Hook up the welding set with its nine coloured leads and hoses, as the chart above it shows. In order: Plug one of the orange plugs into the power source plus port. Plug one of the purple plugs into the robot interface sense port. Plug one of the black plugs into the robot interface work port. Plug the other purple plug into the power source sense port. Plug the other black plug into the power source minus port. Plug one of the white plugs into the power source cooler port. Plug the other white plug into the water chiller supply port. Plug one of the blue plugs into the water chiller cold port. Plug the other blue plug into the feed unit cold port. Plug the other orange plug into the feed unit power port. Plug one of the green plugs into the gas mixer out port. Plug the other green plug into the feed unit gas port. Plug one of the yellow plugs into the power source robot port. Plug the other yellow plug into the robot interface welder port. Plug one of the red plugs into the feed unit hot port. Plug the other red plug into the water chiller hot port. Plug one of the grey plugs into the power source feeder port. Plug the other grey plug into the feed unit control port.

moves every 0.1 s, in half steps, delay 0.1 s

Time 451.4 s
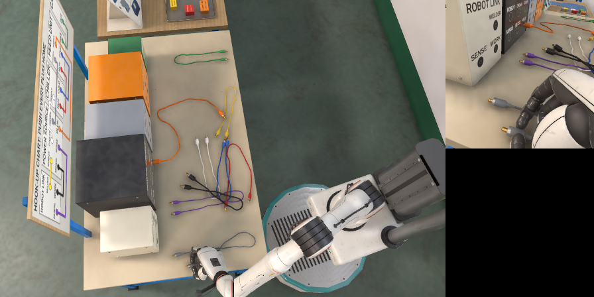C568 R480919290453588493484499599001t524550655i527580657m509564589r485561579l469560572e576787300

hold
hold
R500502502
R500504502
R502506502
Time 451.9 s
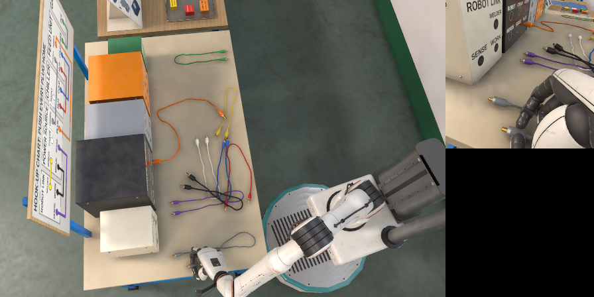C568 R480919290453588492483500599001t524550655i527580657m509564589r485561579l469560572e575787300

R502506502
R502506502
R502506502
hold
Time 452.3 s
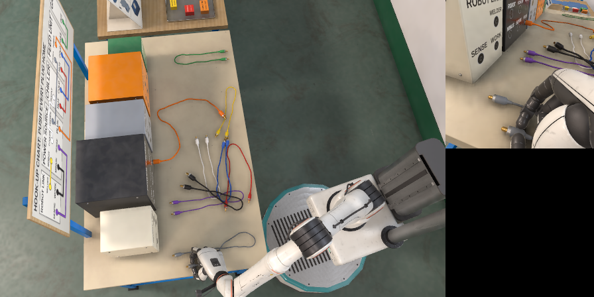C568 R480921290453588492483500599001t524550655i527580657m509564589r485561579l469560572e575788300

R502498502
hold
hold
hold
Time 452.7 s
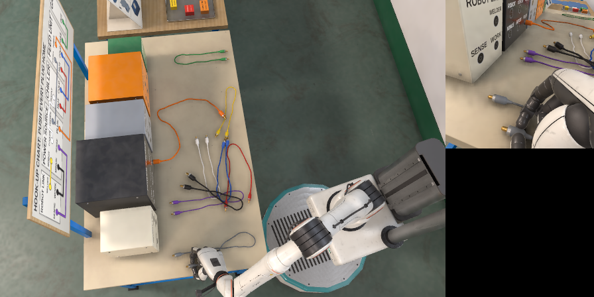C568 R480921290453588492483500599000t524551655i527580656m509564589r485561579l469560572e575788300

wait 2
Rt502510495i501490495
Rt500502499i500498499
Rt500499500i500501500
Rt500498500i500502500
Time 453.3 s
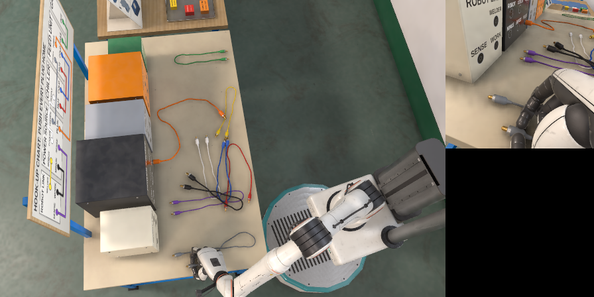C568 R480921290453588492483500599001t524550655i526580657m509564589r485561579l469560572e575788300

Rt500497500i500503500
Rt500497500i500503500
Rt500493500i499508500m500499505r500498503l501498503
Ri499508500m500498510r501496505l500498504
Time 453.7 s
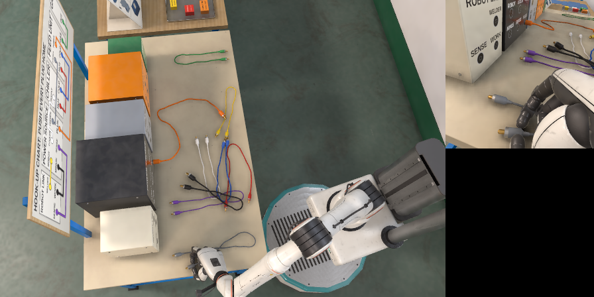C568 R480921290453588492483500599005t524548655i526583657m509564589r485561579l469560572e575788300

Rt500496500i498506500m500497511r500497509l501497508
Rm499499510r500499506l500499505
Rr500500504l501499503
Rr500500503l501500502
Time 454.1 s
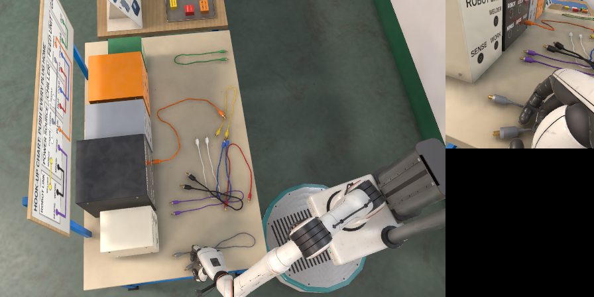C568 R480921290453588492483500599013t524542655i525591657m509561600r486557587l469556579e575788300

Rm500500502r500500503l501500502
Rr500500503l501500502
R502492500r500500503l500500503
R502482500
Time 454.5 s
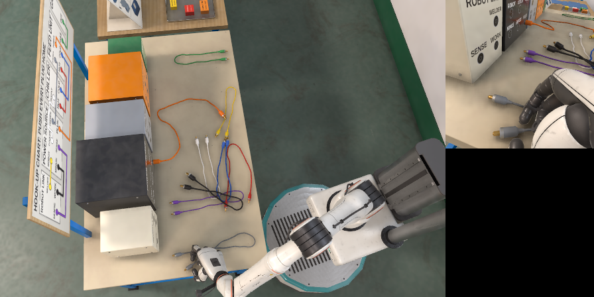C568 R480921290453588492483500599013t524542655i524591657m509561604r486558591l469556582e575788300

R509468504
R529450508l501499501
R539444508
R526466505
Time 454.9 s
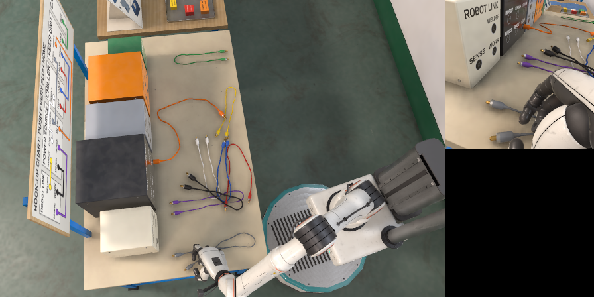C568 R483914290453588492483500599013t524542655i524591657m509561605r486557593l469556584e578782301

R507492504
R500502502
hold
R500490508
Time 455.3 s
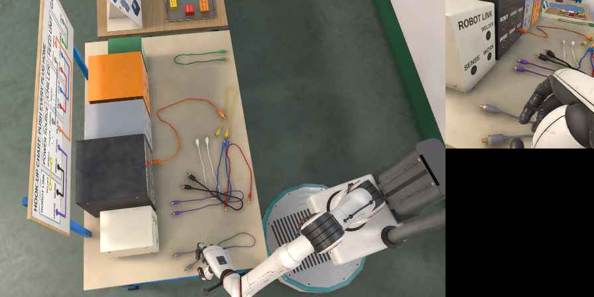C568 R486910291453588492483500599013t524542655i524591657m509561605r486557593l470555585e581778302

R495472524498500500500
R488460549494498499500t500496500i500504500
R482458580492498498500t499490500i499510500
R478462602490496498500t496486509i497514509
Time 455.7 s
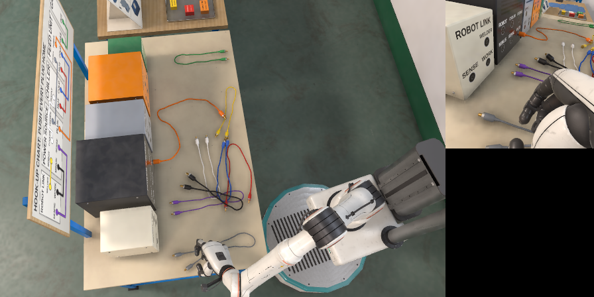C568 R485907294453588491483501599013t524542655i524591657m509561605r486557593l470555585e583774307

R474470611490496498500t496486516i497517519
R471480613490498498500t498484520i498516519
R470490612492498498500t502486513i500510511
R466498608492498498500t501492506i500505503
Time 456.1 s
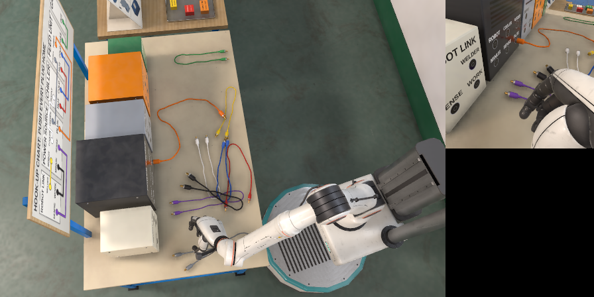C568 R479900318456588482480509597043t520523671i521613675m509561605r486557593l470555585e584766322

R466512599494498499500t500497501
R468524579494500499500t499499500
R472534547i500501500
R479530524
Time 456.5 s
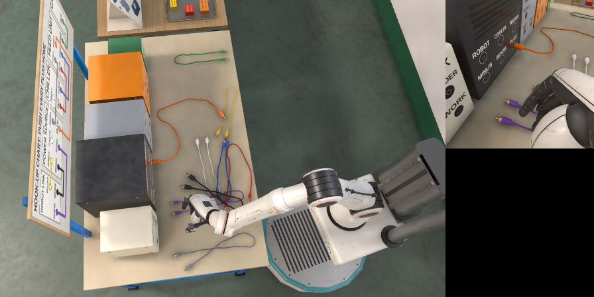C568 R472902339457587476478515596053t521515677i521618678m509561605r486557593l470555585e580767333

R493516507
R500504500502500502500
hold
hold
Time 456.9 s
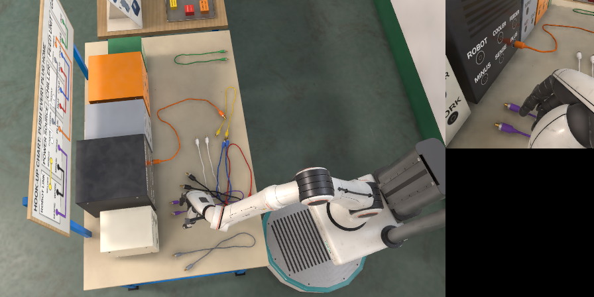C568 R469906342457587476478515596054t521514677i521619678m509562605r486557593l470555585e577770334

R480504496494500499500
R461510492491498496500
R466522495
R486530497
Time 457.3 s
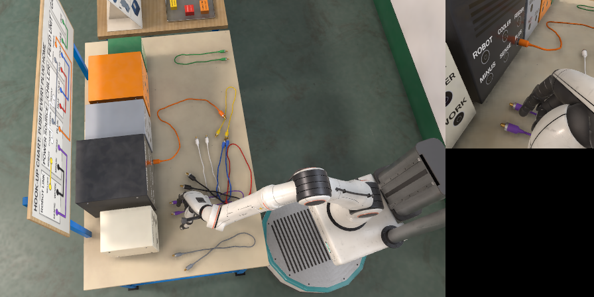C568 R465908341458587473478519596054t521514677i521619678m509562605r486557593l470555585e574773335

R499524504
R498512508500500502500
R497504516
R496500522
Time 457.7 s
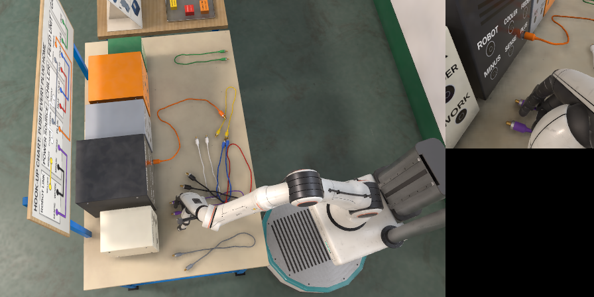C568 R463913341459587472477520595054t521514677i521619678m509562605r486557593l470555585e570777335

R495498526
R495498524t500503500i500497500
R499504514506498501500t500505500i500495500
R502508502513498505500t500506499i500493496
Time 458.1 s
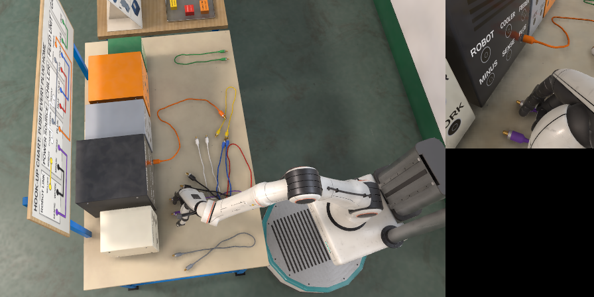C568 R461913346459587472477520595054t521515677i521618678m509562605r486557593l470555585e570777337

R503510495517498505500t500508492i500489486
R501508494519498506500t501511483i502487479
R501508494517498505500t500507485i502489484
R501510494515498505500i502490492
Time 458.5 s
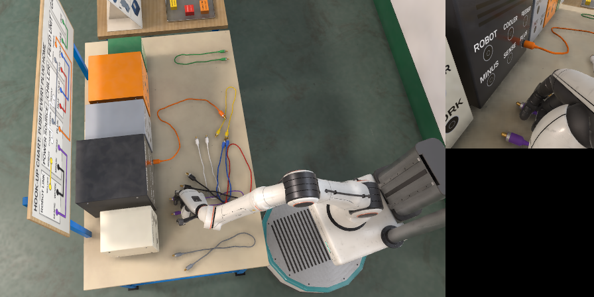C568 R461915346457588481475508596035t522526669i522604664m509562605r486557593l470555585e568780334

R501510496511498504500t501505492i501497498
R500512498t502511494i500495499
R502514502t502511496i500495500
R502512502t501508499
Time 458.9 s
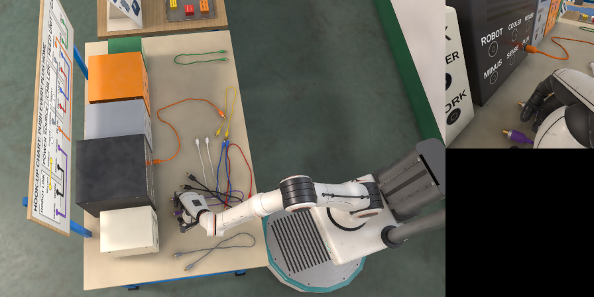C568 R461918346455588488473500596025t523532657i524596656m509562605r486557593l470555585e566783332

R502506500t500499499i501496499
Rt500502498i501492497m500500497r500500497l500501497
Rt500501500i500499500m500500501r500500501l500501500
Rt500502500i500498500m500501500r500499500l501500500
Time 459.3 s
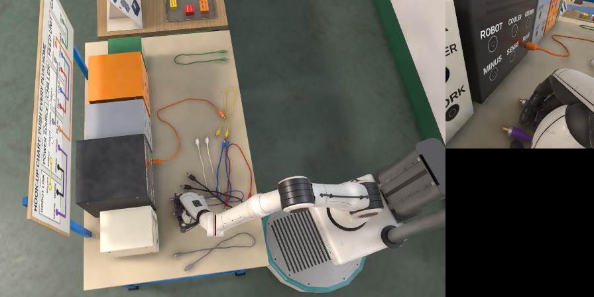C568 R461920346455588488473500596014t524540654i525589655m509561604r486557593l470555584e565784332

Rt500501501i499504501m500501502r500500502l500500502
Ri500502501
Rm500500501
hold
